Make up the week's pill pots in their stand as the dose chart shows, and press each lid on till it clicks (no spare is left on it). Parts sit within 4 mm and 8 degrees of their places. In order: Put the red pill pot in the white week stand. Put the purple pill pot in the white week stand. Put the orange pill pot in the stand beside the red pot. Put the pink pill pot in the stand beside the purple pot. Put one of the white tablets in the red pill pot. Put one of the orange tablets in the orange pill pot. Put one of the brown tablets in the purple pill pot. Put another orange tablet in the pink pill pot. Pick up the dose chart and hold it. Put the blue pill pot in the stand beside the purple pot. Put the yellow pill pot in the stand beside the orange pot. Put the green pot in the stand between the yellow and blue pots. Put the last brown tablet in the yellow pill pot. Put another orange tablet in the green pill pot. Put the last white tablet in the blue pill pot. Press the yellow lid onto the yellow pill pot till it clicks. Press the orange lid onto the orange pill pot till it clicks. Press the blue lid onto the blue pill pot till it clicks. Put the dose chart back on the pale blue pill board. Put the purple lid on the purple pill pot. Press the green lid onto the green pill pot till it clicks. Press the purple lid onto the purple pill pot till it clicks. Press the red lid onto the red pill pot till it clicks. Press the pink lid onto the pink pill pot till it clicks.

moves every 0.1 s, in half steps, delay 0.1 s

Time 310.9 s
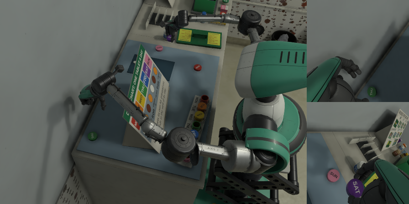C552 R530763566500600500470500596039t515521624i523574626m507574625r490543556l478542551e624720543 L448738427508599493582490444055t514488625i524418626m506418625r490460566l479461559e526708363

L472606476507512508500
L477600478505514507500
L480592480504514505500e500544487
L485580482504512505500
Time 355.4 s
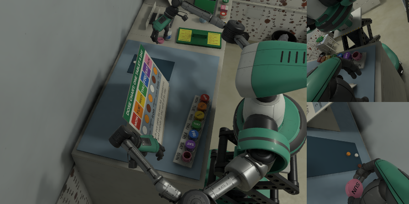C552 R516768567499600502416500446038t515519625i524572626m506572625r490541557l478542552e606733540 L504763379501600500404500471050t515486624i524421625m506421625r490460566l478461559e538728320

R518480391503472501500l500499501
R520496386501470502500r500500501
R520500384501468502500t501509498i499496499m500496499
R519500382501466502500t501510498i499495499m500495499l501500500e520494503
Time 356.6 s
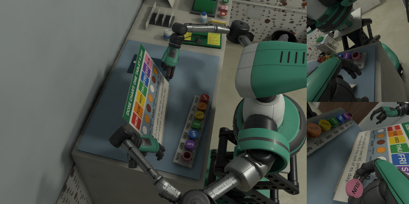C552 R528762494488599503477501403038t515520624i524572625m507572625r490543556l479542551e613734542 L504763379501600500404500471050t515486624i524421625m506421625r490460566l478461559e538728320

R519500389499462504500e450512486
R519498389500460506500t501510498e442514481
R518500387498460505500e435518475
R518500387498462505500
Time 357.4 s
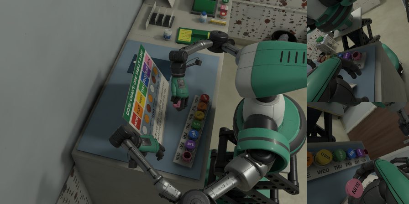C552 R535763449481598495530501405038t515520624i524572625m507572626r490543556l479542551e587741531 L504763379501600499404500471050t515486624i524421625m506421625r490460566l478461559e538728320

R519500389497468503500t501512498i499494499m500494498e427504435
R516500388497468503500e429504428
R516500388495470504500e433504422
R519500389495472504500
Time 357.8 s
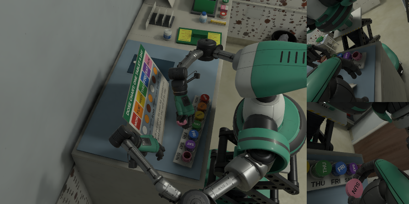C552 R538763425481598489552501415037t515520624i524572625m506572625r490543556l479542551e571742517 L504763379501600499404500471050t515486624i524421625m506421625r490460566l478461559e538728320

R520502391497474503500
R518506398497478503500
R515512407497482503500t500511498
R511522430496486501500
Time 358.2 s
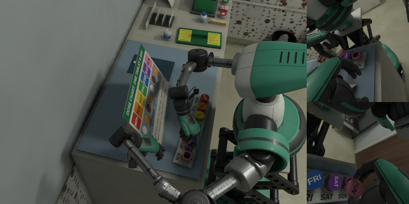C552 R542764399482597484569501428037t515520624i524572625m506572625r490543556l479542551e559742498 L504763379501600500404500471050t515486624i524421625m506421625r490460566l478461559e538728320

R507528450496490501500
R506520475
hold
R500500500
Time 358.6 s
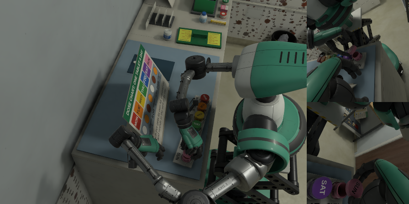C552 R544768390482597481573500432038t515520624i524572625m506572625r490543556l479542551e557745489 L504763379501600500404500471050t515486624i524421625m506421625r490460566l478461559e538728320

hold
R501500502
R503508508
R505516513
R506520517
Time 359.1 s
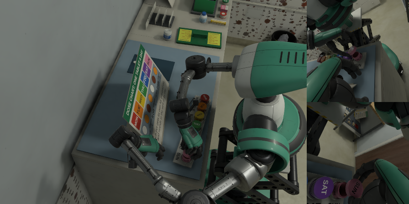C552 R544770391482596481573500432038t515520624i524572625m506572625r490543556l479542551e557745489 L504763379501600500404500471050t515486624i524421625m506421625r490460566l478461559e538728320

R506518517e509504518
R503518509
R501516504
R500514500
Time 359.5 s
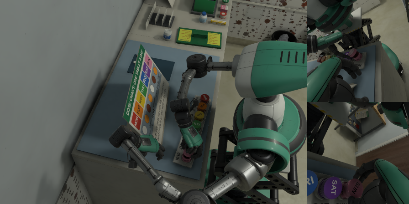C552 R545774394482596481573500432038t515520624i524572625m506572625r490543556l479542551e559747493 L504763379501600500404500471050t515486624i524421625m506421625r490460566l478461559e538728320

R500508500
R499504498
R497502497
R496500495
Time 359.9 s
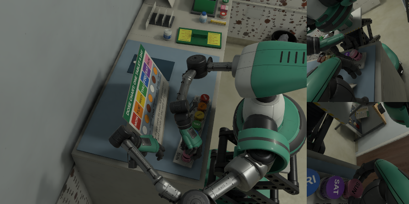C552 R545775393482597481573500432038t515520624i524572625m506572625r490543556l479542551e559748493 L504763379501600500404500471050t515486624i524421625m506421625r490460566l478461559e538728320

R496500495
R496500495
R497500497
R499502498504500499500
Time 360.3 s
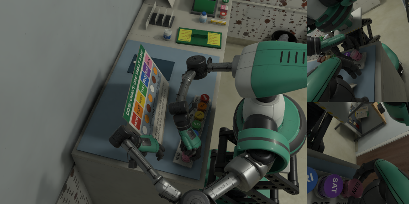C552 R543776392482597481573500432038t515520624i524572625m506572625r490543556l479542551e559748492 L504763379501600500404500471050t515486624i524421625m506421625r490460566l478461559e538728320

R499502498505500496500
R497502497509500490500
R497502497514500486500
R496502495516500486500
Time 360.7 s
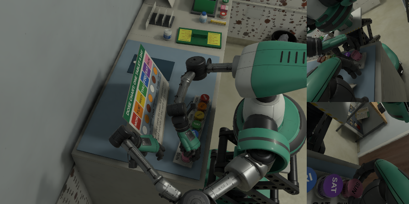C552 R543776392487598486573500432038t515520624i524572625m506572625r490543556l479542551e558747489 L504763379501600500404500471050t515486624i524421625m506421625r490460566l478461559e538728320

R496502495516500486500
R499504496516500486500t502511498m500495499
R499506498515500488500
R500504500508500493500
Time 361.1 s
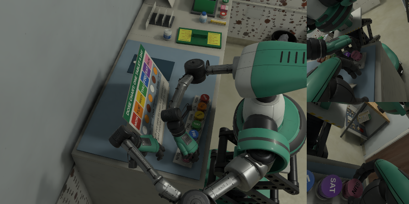C552 R543777392498600498573500432038t515520624i524572625m506572625r490543556l479542551e555745482 L504763379501600500404500471050t515486624i524421625m506421625r490460566l478461559e538728320

R500500500
hold
R500498500
hold
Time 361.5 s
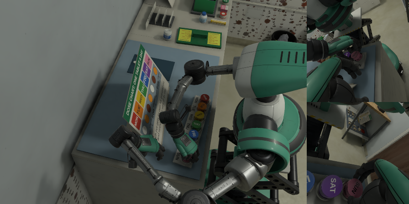C552 R543778392500600500573500432038t516520624i524572625m506572626r490543556l479542551e555744481 L504763379501600500404500471050t515486624i524421625m506421625r490460566l478461559e538728320

hold
R500500500t501520496i498490498m500491497r500500501
R500502500t502530491i498485496m499486495
R500506500t502533489i498483495m499484494
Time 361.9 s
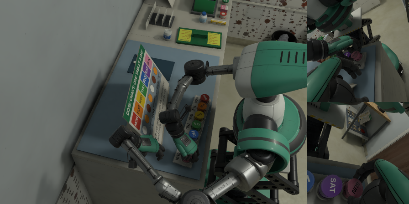C552 R543778392500600500573500432037t516520624i524572625m506572625r490543556l479542551e555744480 L504763379501600500404500471050t515486624i524421625m506421625r490460566l478461559e538728320

R500508500r499500499
R500510500t502532490i498483496
R500514500502500499500t502529491i498484496m500486495
R501516502i498485497m500486496
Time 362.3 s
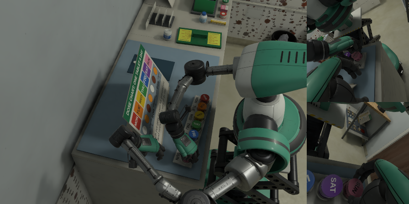C552 R543778392500600499573500432036t516521624i524571625m506571625r490543556l478542551e555745480 L504763379501600500404500471050t515486624i524421625m506421625r490460566l478461559e538728320

R501518502t501527492i498486497m500487496
Rt501524494i498487498m501489497
hold
R500506500i498488497
R499498503t501518496i499491498m500492498
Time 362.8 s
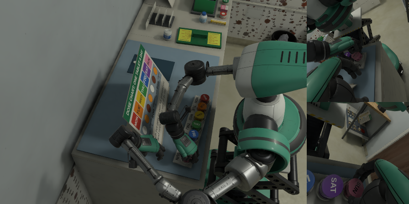C552 R543779392500600500573500432036t515520624i524571626m506571625r490543556l478542551e555745480 L504763379501600500404500471050t515486624i524421625m506421625r490460566l478461559e538728320

R499496503t500507499i500497499m500497499
R500496500t500499500i500501500m499500500
R500496500m500501500
Rt500499500i499502500m500501500
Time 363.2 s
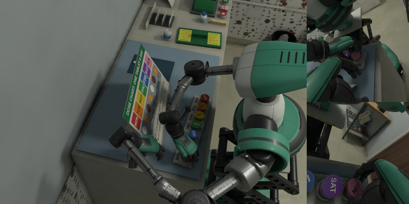C552 R543778392500600500573500432039t515519624i524572625m506572625r490543556l478542551e555745480 L504763379501600500404500471050t515486624i524421625m506421625r490460566l478461559e538728320

Rt500498500i500502500m500502500
Rt500495500i500506500m500505500r500499501l500499501
Rm500506500r500499504l500500503
Rm500504500l501498505
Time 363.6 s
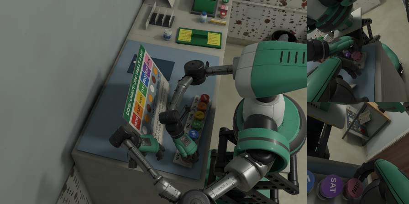C552 R543778392500600500573500432045t515516624i524576626m506575625r490542556l478542551e555745480 L504763379501600500404500471050t515486624i524421625m506421625r490460566l478461559e538728320

Rt500499500r500499507l500499503
Rt500501500l501498504
R500496500t500498500i500503500m500502500r500499504
R503476501t500493500i500508500m500508500l501499503e494484502
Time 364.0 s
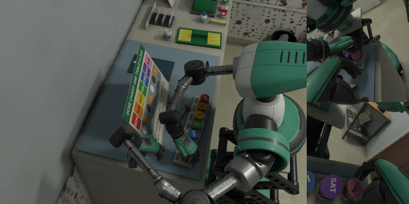C552 R543778392500600500573500432051t515514624i524579625m506579625r490541564l478540556e555745480 L504763379501600500404500471050t515486624i524421625m506421625r490460566l478461559e538728320

R505452502t500491500i500509500m500510500r500500501e492472503
R519430506m500507500l500500501
R536416510
R550414516
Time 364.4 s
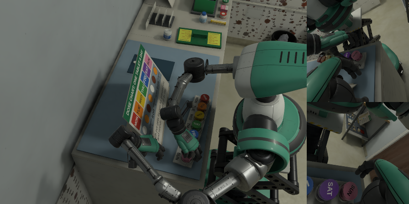C552 R545769392500600500573500432068t515506624i524588626m506589625r490540566l479539559e554740481 L504763379501600500404500471050t515486624i524421625m506421625r490460566l478461559e538728320

R560416519
R564428519e499470520
R564444519
R560470519
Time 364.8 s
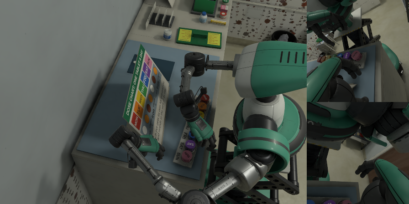C552 R557752396499600500573500432070t515505624i524589626m506589625r490540566l479539559e553734485 L504763379501600500404500471050t515486624i524421625m506421625r490460566l478461559e538728320

R552492515
R531502510
hold
R502500499
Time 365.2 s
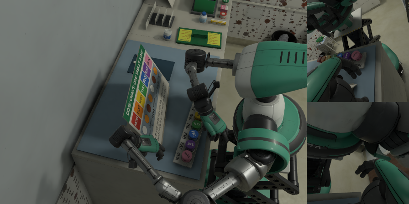C552 R567748399499600500573500432070t515505624i524589626m506589625r490540566l479539559e554733488 L504763379501600500404500471050t515486624i524421625m506421625r490460566l478461559e538728320

hold
hold
hold
hold
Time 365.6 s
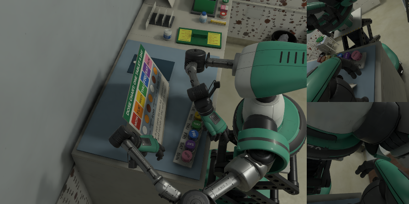C552 R567748399500600500573500432070t515505624i524589626m506589625r490540566l479539559e554734488 L504763379501600500404500471050t515486624i524421625m506421625r490460566l478461559e538728320

hold
hold
hold
hold
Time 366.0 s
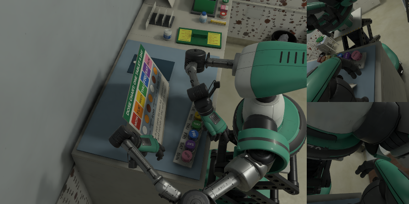C552 R567748399500600500573500432070t515505624i524589626m506589625r490540566l479539559e554734488 L504763379501600500404500471050t515486624i524421625m506421625r490460566l478461559e538728320

hold
hold
hold
hold
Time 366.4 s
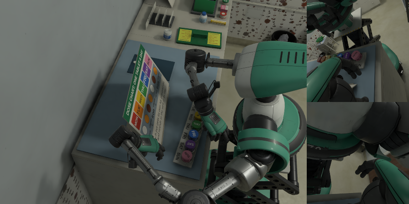C552 R567748399500600500573500432070t515505624i524589626m506589625r490540566l479539559e554734488 L504763379501600500404500471050t515486624i524421625m506421625r490460566l478461559e538728320

done
